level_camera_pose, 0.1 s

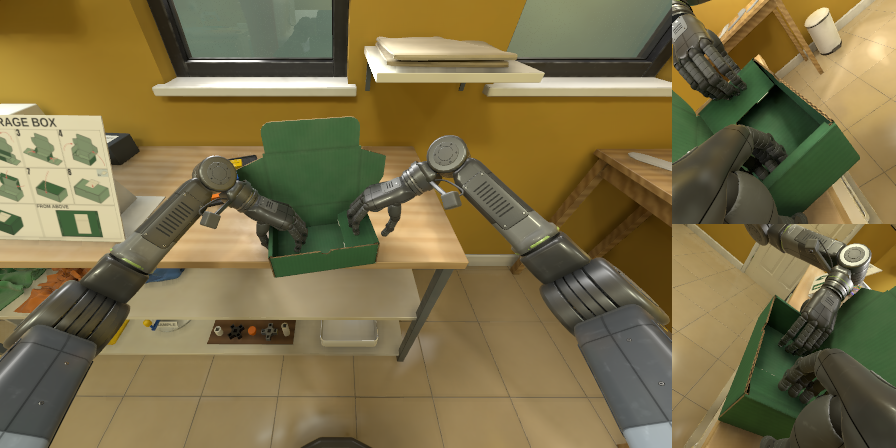R 82 412 409, -14 99 0, -99 -14 -1, 51, tips 15 14 124, 21 80 125, 4 81 125, -12 80 122, -27 82 109. L -129 461 404, 3 100 0, -100 3 0, 52, tips 15 -14 124, 22 -80 126, 3 -81 125, -13 -81 122, -27 -82 110. Base. Head 0 35. Camera 1277, 0 69 72, 100 0 0
R521603352486599500401486499051t500500500i500500500m500500500r500500500l500500500 L468615351503600500400503500052t500500500i500500500m500500500r500500500l500500500 B500500500 E500500

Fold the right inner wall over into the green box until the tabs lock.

R520605354489599499401489494044t500505500i500495500m500500501r500495500l500494500 L467619350500600499400500501052i500502501m499496502
